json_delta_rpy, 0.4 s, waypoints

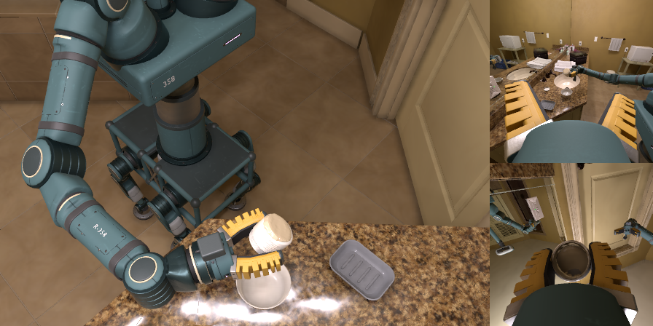R 657 -298 237, 46 88 13, -88 47 0, 49. L 542 196 470, 18 -98 -7, -98 -18 -11, 87. Camera 834 -550 890, -39 42 -82, 72 70 2

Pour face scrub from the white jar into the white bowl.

{"right": {"position": {"x": -2.4, "y": 0.0, "z": 79.2}, "rotation": {"roll": -0.5, "pitch": 0.2, "yaw": 0.0}, "grip": 0.45}, "left": {"position": {"x": -1.6, "y": -0.4, "z": 0.4}, "rotation": {"roll": 0.0, "pitch": -0.1, "yaw": 0.0}}}
